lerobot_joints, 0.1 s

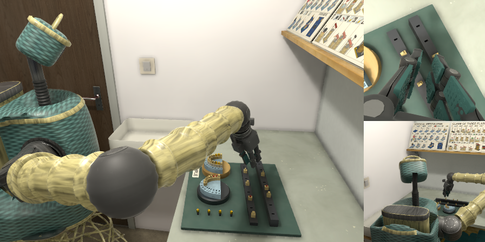R joints 119 40 68 106 -81 -57 26, 788 -59 123, 35 29 -89, 64 -77 0, 19. Torso joints 493. Base. Camera 554 -885 646, -2 91 -40, 100 0 -4
{"j1.pos": 118.9, "j2.pos": 39.6, "j3.pos": 68.4, "j4.pos": 106.3, "j5.pos": -81.0, "j6.pos": -57.0, "j7.pos": 25.6, "grip.pos": 17, "t1.pos": 493.0, "forward.pos": 0.0, "left.pos": 0.0, "turn_left.pos": 0.0}

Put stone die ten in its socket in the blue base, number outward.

{"j1.pos": 113.8, "j2.pos": 39.3, "j3.pos": 73.1, "j4.pos": 100.0, "j5.pos": -72.4, "j6.pos": -57.9, "j7.pos": 0.6, "grip.pos": 17, "t1.pos": 492.0, "forward.pos": -0.1, "left.pos": 0.0, "turn_left.pos": 0.0}
